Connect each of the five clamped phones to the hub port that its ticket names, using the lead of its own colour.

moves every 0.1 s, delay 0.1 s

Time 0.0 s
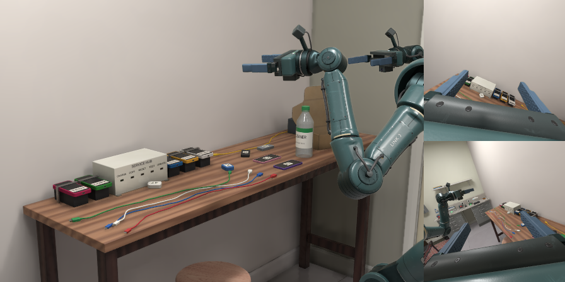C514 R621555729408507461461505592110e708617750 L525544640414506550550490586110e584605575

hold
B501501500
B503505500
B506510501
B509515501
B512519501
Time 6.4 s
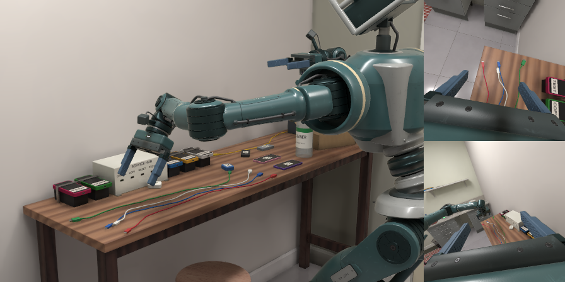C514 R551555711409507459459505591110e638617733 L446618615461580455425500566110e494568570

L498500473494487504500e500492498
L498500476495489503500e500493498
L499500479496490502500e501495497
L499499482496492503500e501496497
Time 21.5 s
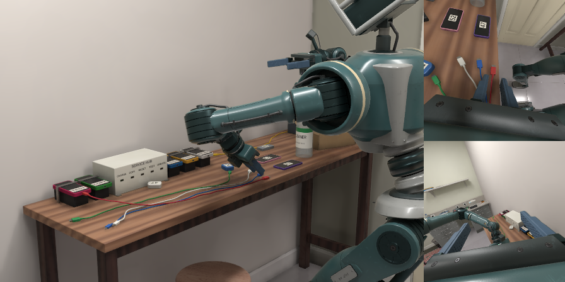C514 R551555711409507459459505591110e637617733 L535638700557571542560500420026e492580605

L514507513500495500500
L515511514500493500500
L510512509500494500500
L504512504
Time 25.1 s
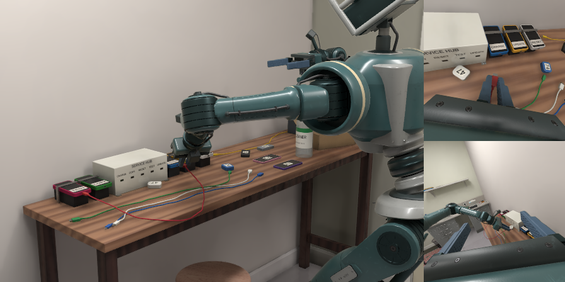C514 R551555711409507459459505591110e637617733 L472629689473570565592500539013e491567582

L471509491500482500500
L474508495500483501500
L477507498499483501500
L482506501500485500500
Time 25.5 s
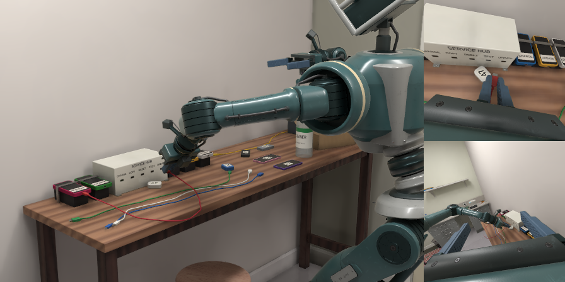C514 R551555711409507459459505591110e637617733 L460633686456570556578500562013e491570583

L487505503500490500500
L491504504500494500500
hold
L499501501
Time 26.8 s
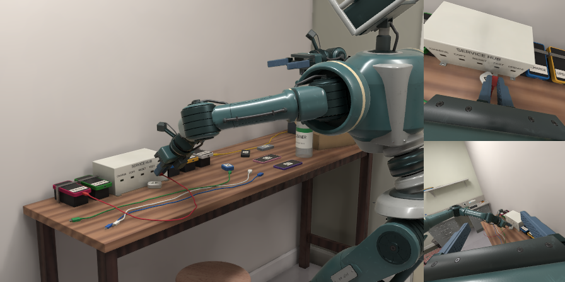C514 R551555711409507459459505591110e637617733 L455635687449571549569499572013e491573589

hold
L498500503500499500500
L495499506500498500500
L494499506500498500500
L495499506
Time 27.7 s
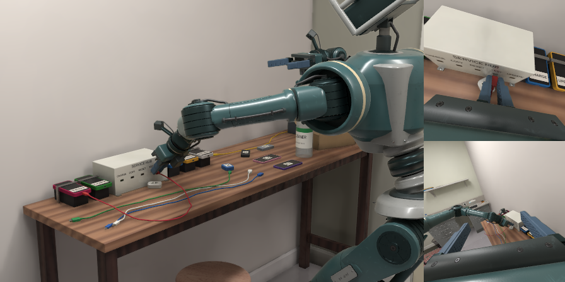C514 R551555711409507459459504591110e637617733 L452634690448571548567500574013e491574593

L490498508502500502500
L488497509e499497508
L487496510503500503500
L485496512504500504500
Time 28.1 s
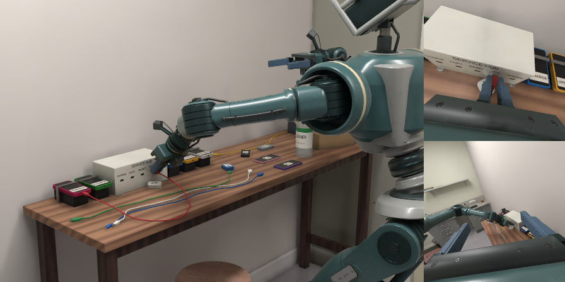C514 R552555710409507459459504591110e637617733 L451634691448571548567500574013e490573594

L486496511
L487495510
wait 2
L493497505502500502513
L499499501500500501500
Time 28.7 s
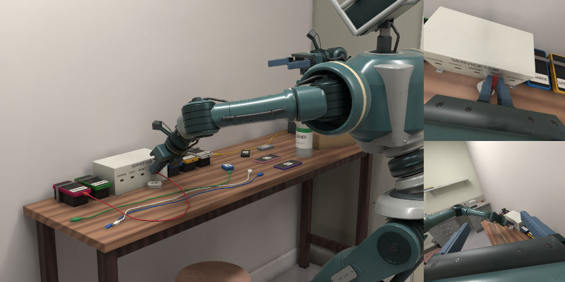C514 R552555711409507459459504591110e637617733 L451634691448571548568499574013e490573595

L500499500500499501500
hold
L500498500
L501497498
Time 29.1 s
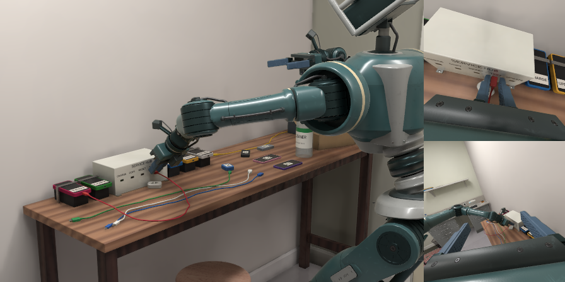C514 R551555711409507459459505591110e637617733 L451634691448571547567500574024e490573595

L502492495
L503487492500499500500
L503484484500494500500
L502482475500487500500
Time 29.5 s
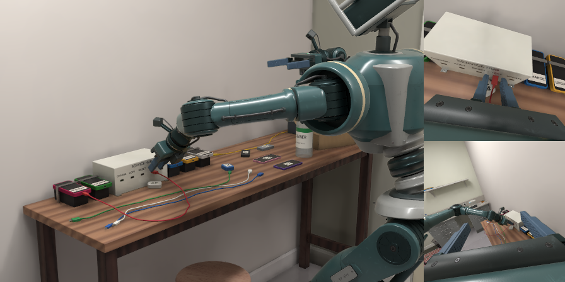C514 R551555711409507459459505591110e637617733 L452631689447571547567500575026e490572592

L499483466500483500500
L495487460500482500500
L491491456500482500500e504493476
L488494454499483500500e505494476
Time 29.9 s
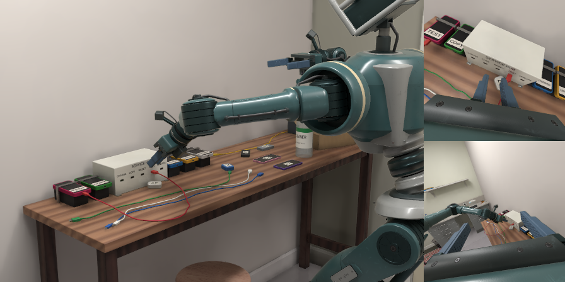C514 R551555711409507459459505591110e637617733 L451624675438571534548500588026e491569583

L484497453499483500500e506497477
L480500453500482500500e506498480
L476502455500482501500e505497484
L474505457499483500500
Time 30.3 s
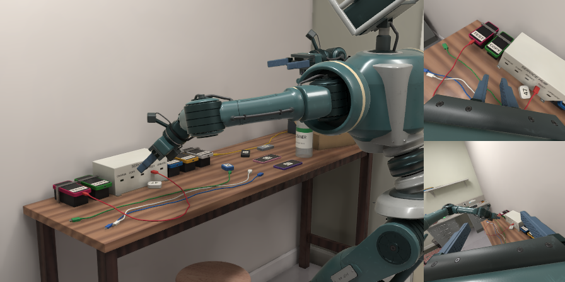C514 R551555711409507459459505591110e637617733 L444622654431571516522499597026e493567573

L472507461499483500500
L469509463500483500500
L468512466500483500500
L468514469500482500500
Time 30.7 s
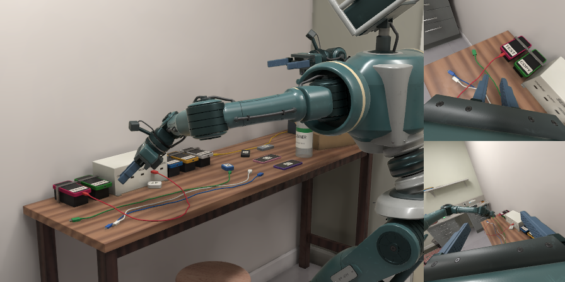C514 R551555711409507459459505591110e637617733 L431625636429571497496500600026e495568569

L469515475499482501500
L471516479499482501500
L476517485500483500500
L483517490500486500500e495507525
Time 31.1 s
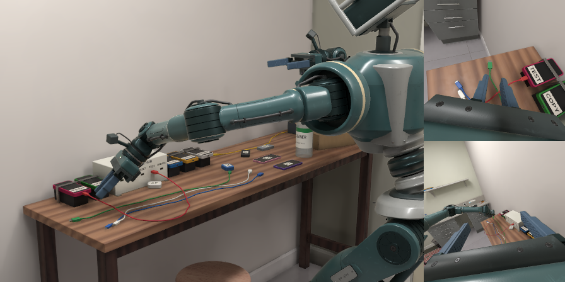C514 R551555711409507459459505591110e637617733 L417632624433570478468500595026e493571576

L490513494500489500500
L495508497500493500500
L498505499500497500500
hold
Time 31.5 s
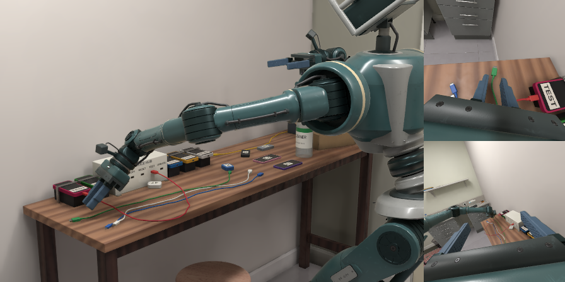C514 R551555711409507459459505591110e637617733 L412638621438571466452500588026e491574585

hold
hold
L490502495
L481506491
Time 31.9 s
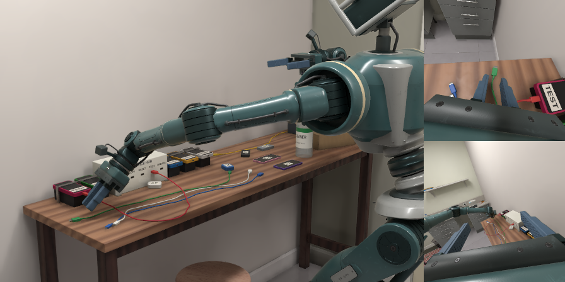C514 R551555711409507459459505591110e637617733 L411638621438571466452500588026e491574585

L482512491
L488515494500499501500
L494514497
L498509499
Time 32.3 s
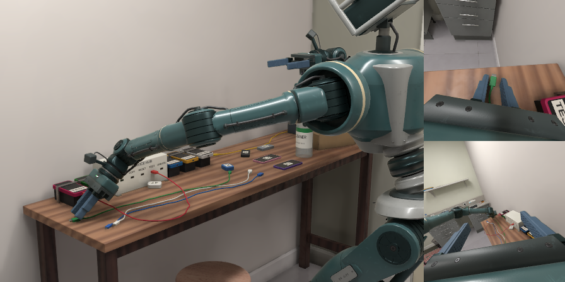C514 R551555711409507459459505591110e637617733 L404644617438570465451500587026e491578590

L500504500
hold
hold
L500503499500500499474
hold
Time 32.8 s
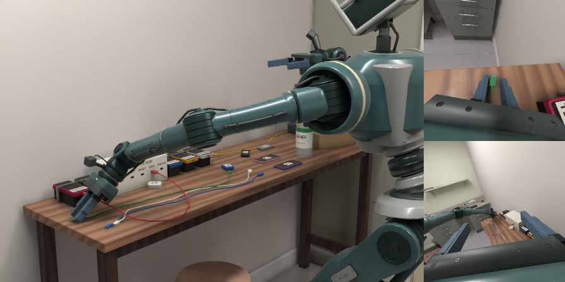C514 R551555711409507459459505591110e637617733 L404645617438570465451500587026e492579591

hold
hold
hold
hold
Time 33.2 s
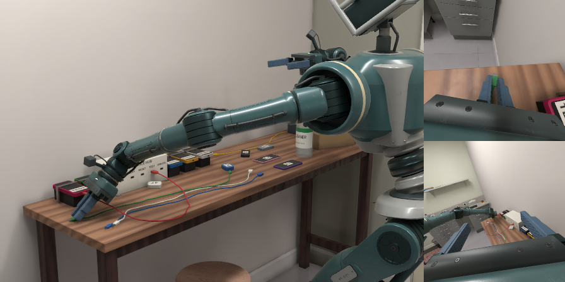C514 R551555711409507459459505591110e637617733 L404645617438570466451500587013e492579591

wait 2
L501494499499501500500
L502485500499502500500
L505477504500507500500
L509474508501513500500
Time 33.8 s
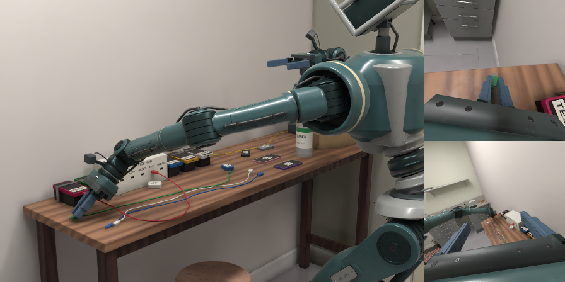C514 R551555711409507459459505591110e637617733 L404642617437570466453500588013e491577589

L513475512500517499500
L518478516500518499500
L522483520500518500500
L525486523500518500500
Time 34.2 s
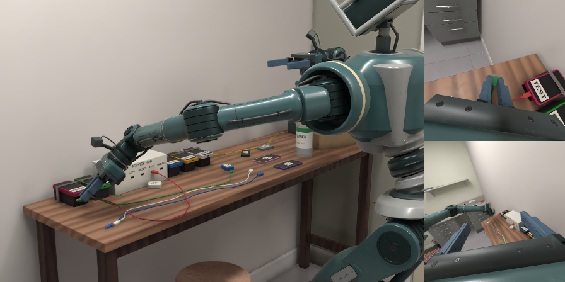C514 R551555711409507459459505591110e637617733 L410631622431570482474500597013e493571576

L526490527500518500500
L528494530501518499500e503493490
L529497532500518499500
L529500535500518500500
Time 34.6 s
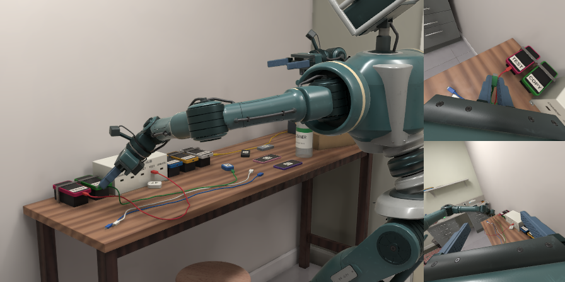C514 R551555711409507459459505591110e637617733 L422626634429570501502500600013e495568569

L527503536500518500500
L525505536501518499500
L524507537501518499500
L521509537500518500500
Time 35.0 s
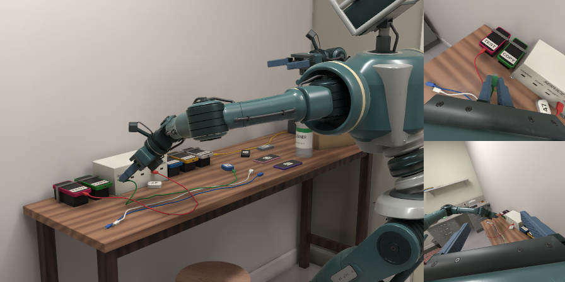C514 R551555711409507459459505591110e637617733 L434627649432570521529501596013e495568569

L515510535500518500500e496502512
L510510533500518499500e495499515
L504509528500517499500
L500509523500515500500
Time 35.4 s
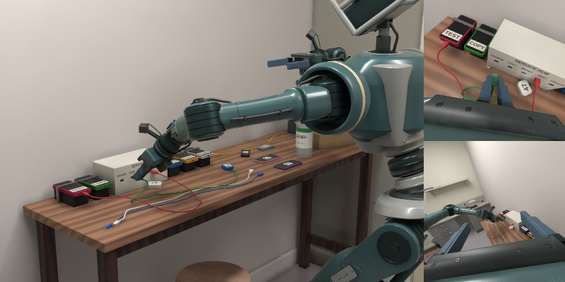C514 R551555711409507459459505591110e637617733 L441631665440571538555501584013e493569575

L496508516500510500500
L495506511500506500500
L497502506501503500500
L499500501
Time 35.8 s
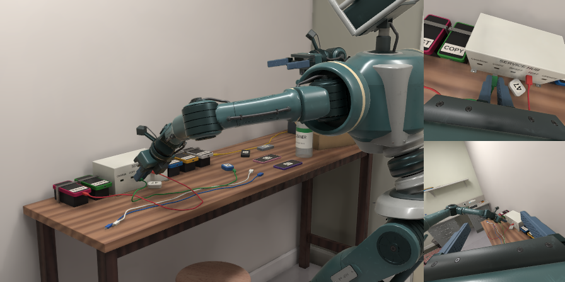C514 R551555711409507459459505591110e637617733 L440634673448571547568501573013e492570580

L499500499500500500500
hold
hold
L498499501
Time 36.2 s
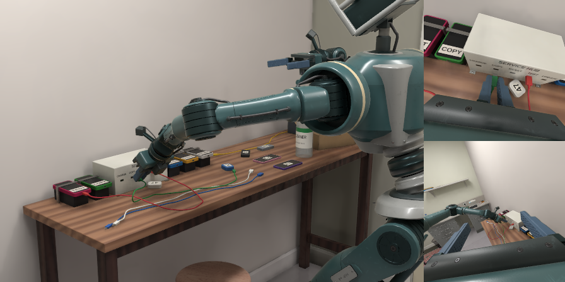C514 R551555711409507459459505591110e637617733 L440635673448571548569501573013e492570580

L496499503
L496500504
L497500504
L496499504501500501500
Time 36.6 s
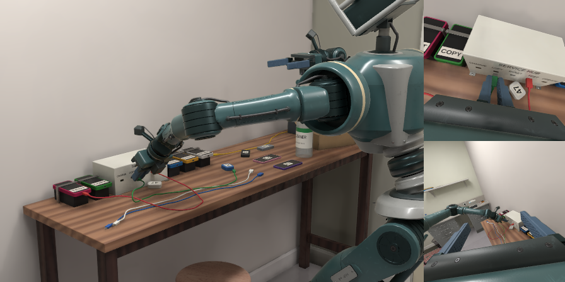C514 R551555711409507459459505591110e637617733 L439634674448571548569501573013e491571581

L495499505
L494499505
L493498506501500501500
L491497508502500502500
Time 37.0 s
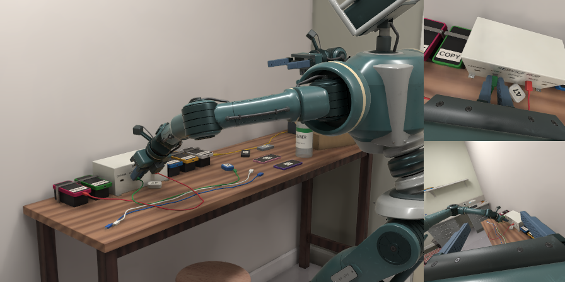C514 R551555711409507459459504591110e637617733 L438634675448571548569501573013e491571583

L490497510503500503500
L488496511
L489495511503500503500
L488494511
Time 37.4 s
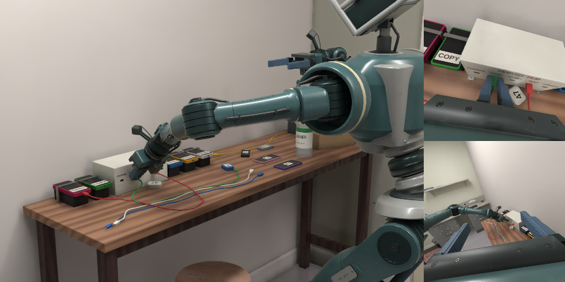C514 R552555711409507459459504591110e637617733 L437634676448570548569501573013e491571584

hold
hold
L494497506502500502510
L499499501501500500509
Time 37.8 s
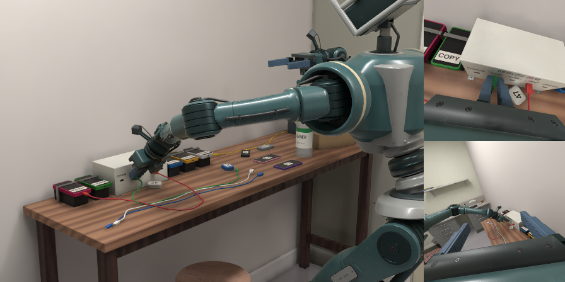C514 R552555711409507459459504591110e637617733 L437634676448571548568501573013e491571584

L501500500500500500500
hold
L501499499
L502496499
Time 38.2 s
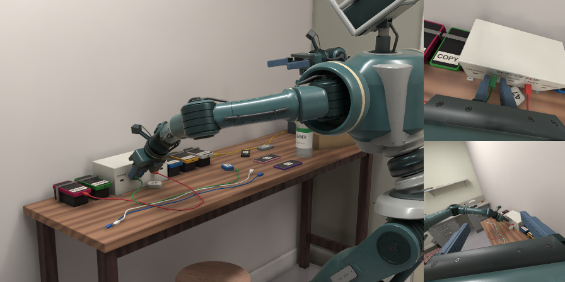C514 R551555711409507459459505591110e637617733 L437634677448571548568501573022e491571584

L505492498
L509487499500501500500e501491492
L519481504501506500500e501488490
L532479509501511500500
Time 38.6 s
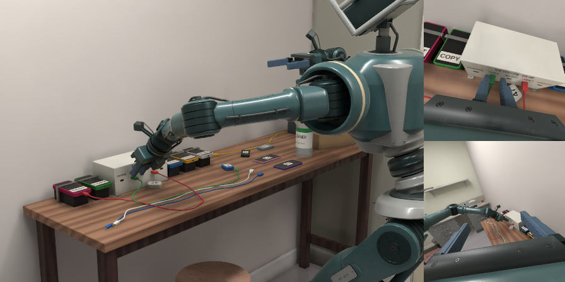C514 R551555711409507459459505591110e637617733 L439631676448571549569501572022e491569582

L542483515501513501500
L547487521501513501500
L550493524501513501500
L549497525502512501500e498501509
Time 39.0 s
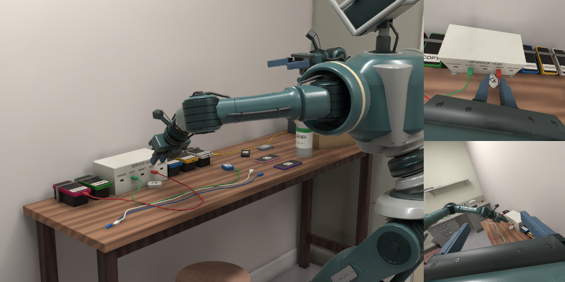C514 R551555711409507459459505591110e637617733 L457623682457569558581501559022e492567578

L550499526503511500500e497501514
L549501526502511500500
L549504527502511501500
L547505527503510501500
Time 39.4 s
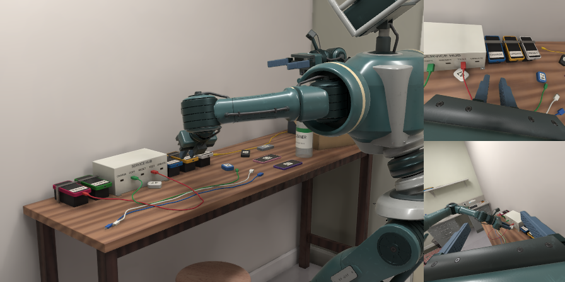C514 R551555711409507459459505591110e637617734 L479623693468567567590500543022e491568584

L547508528503511500500e499511526
L547510528502512500500e500510529
L545513528502512501500e502515529
L542517528502513500500e504518529
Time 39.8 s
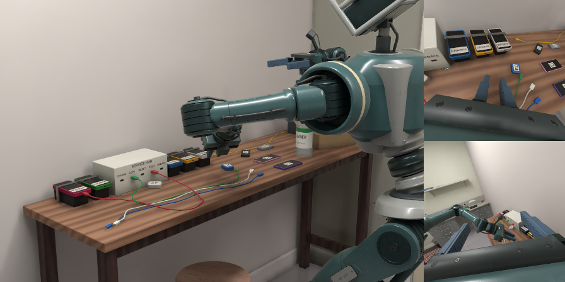C514 R551555711409507459459505591110e637617733 L500626706479564574596500528022e490573596

L535519525502513500500e504513526
L527521521502513500500e504509522
L517518515501510500500
L507513508501507500500
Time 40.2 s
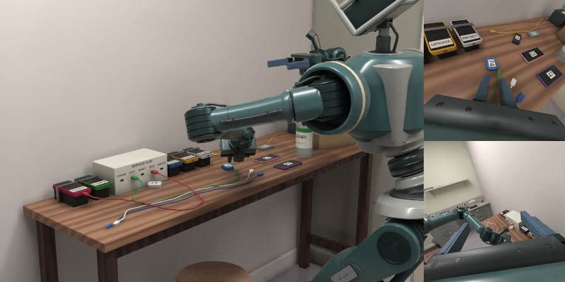C514 R551555711409507459459505591110e637617733 L516635717494562578600500508022e492579608

L502507503
hold
hold
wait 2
L502500506500501500500
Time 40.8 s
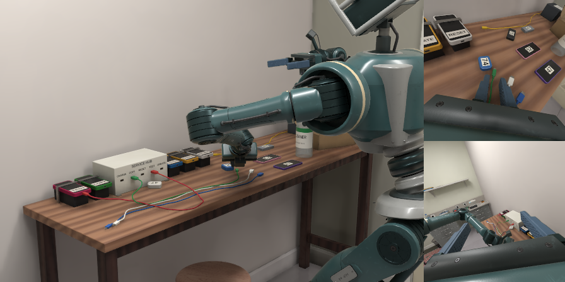C514 R551555711409507459459505591110e637617733 L518638719499561579600500502022e493581610

L504501513
L506505520
L508508522499500500500
L506509517
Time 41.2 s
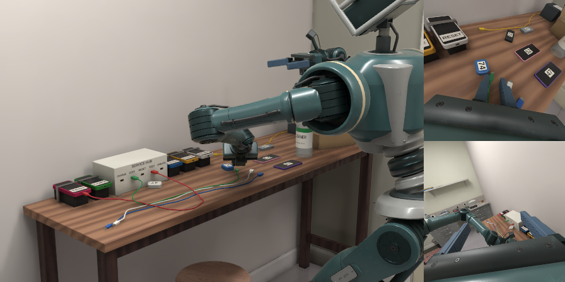C514 R551555711409507459459505591110e637617733 L520639724499561579600500501022e494582615

L503509509
L501508503
L501505501
L501502500
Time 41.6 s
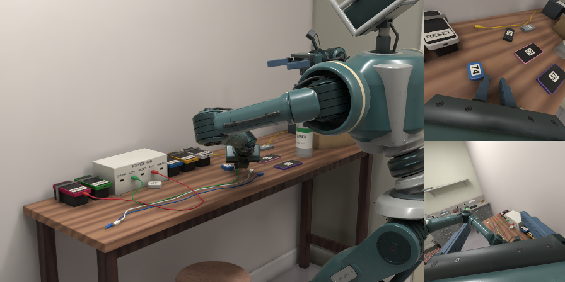C514 R551555711409507459459505591110e637617733 L522643729499562578600500501022e497585620

L503502500
L504501500
L505501499e500498502
L504501499
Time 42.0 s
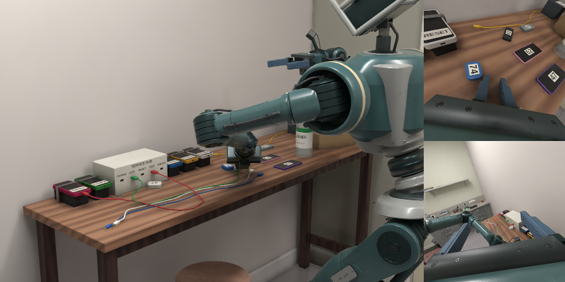C514 R551555711409507459459505591110e637617733 L523643730499562579600500501022e497586620

L503500500
L502497500
L501494499
L496490492
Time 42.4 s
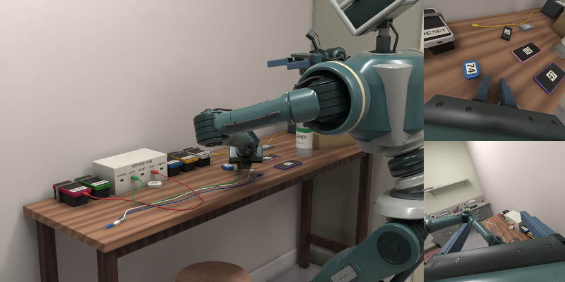C514 R551555711409507459459505591110e637617733 L524643729499562578600500501022e497585621

L492488484
L492490483
L494493487
L497497493
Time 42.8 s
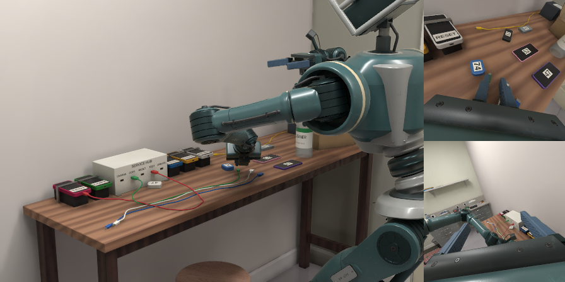C514 R551555711409507459459505591110e637617733 L522638724499562578600500501022e494582615

hold
hold
L498504509500501500493
L496509517500502500500
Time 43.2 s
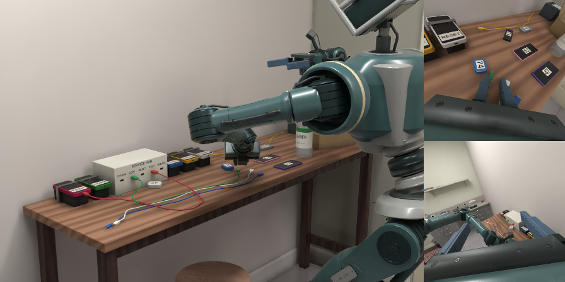C514 R551555711409507459459505591110e637617733 L521638722499562578600500501022e494581613

L497514515500502500500e504501514
L498516508501502500500
L499513503
L500509501
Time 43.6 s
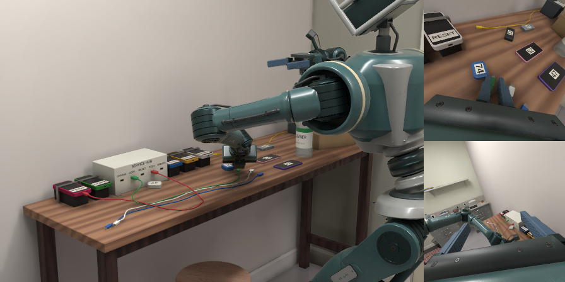C514 R551555711409507459459505591110e637617733 L519643728502562579600500498015e496582618

hold
hold
L500503500499500500485
hold
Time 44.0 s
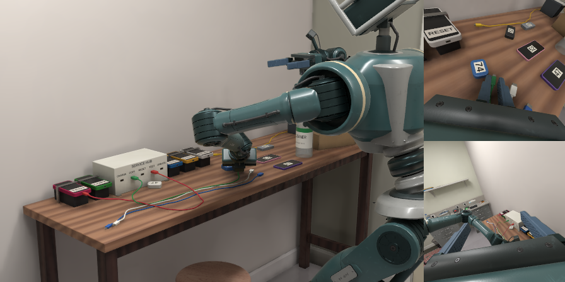C514 R551555711409507459459504591110e637617733 L520645728502561579600500498015e496584618

hold
hold
hold
hold
L501494499
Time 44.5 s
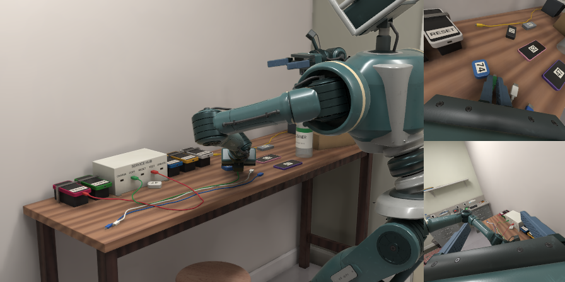C514 R551555711409507459459505591110e637617733 L519645728501561579600501498009e496584618

L499484497500499499500
L489474490500494500500e493486488
L480471482500490500500e491485478
L472474474500488500500e491488469
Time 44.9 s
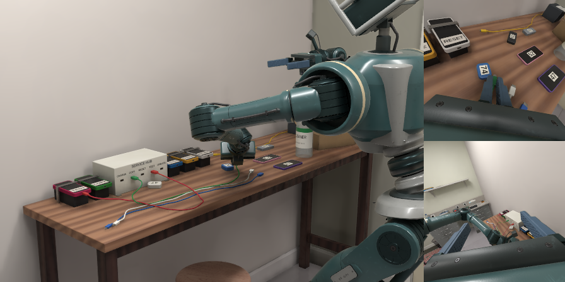C514 R551555711409507459459505591110e637617733 L516637725497562579600500504009e494580616

L467480468500488500500e492488464
L464485466500489500500
L463489465500490500500
L462493464500491500500
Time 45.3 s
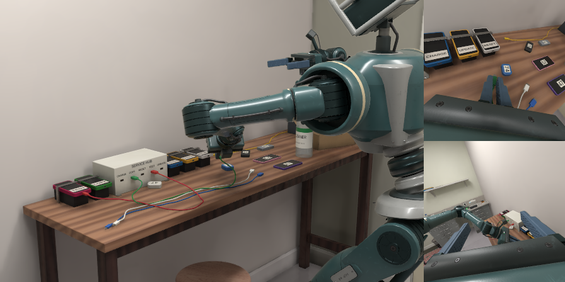C514 R551555711409507459459505591110e637617733 L501628711483561577598500521009e491575601

L462495464500492500500e501489463
L462497464500492500500
L462498465499492500500
L462500465499493500500
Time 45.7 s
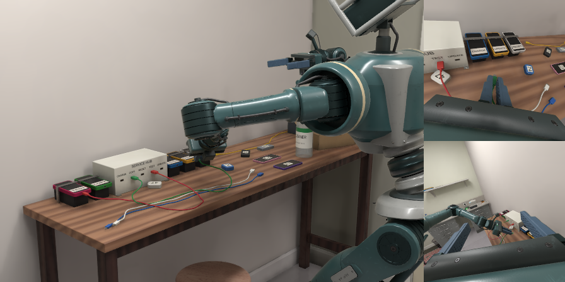C514 R551555711409507459459505591110e637617733 L484626694474561574594499534009e491571584

L460501465500493500500e507492473
L460502464500492500500e507491476
L460503465500492501500
L460504466500492500500
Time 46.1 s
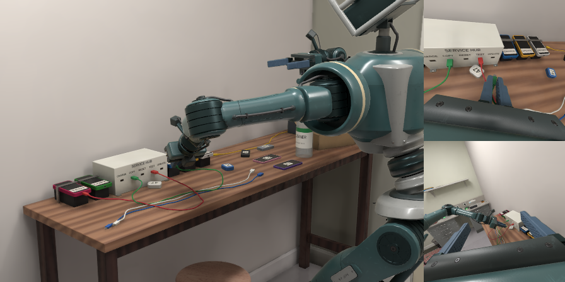C514 R551555711409507459459505591110e637617733 L466627679465562571590500544009e494568571

L460505467499492500500
L458506467499492500500
L458507468500492500500e503495493
L457508469500491500500
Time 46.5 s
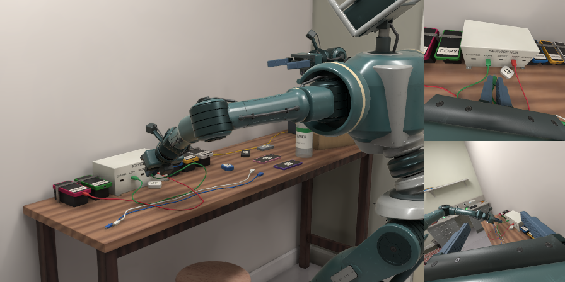C514 R551555711409507459459505591110e637617734 L448629664457562566584500555009e497567564

L457508473500490501500
L459510479499489500500
L463510486500489500500
L472508494500491501500
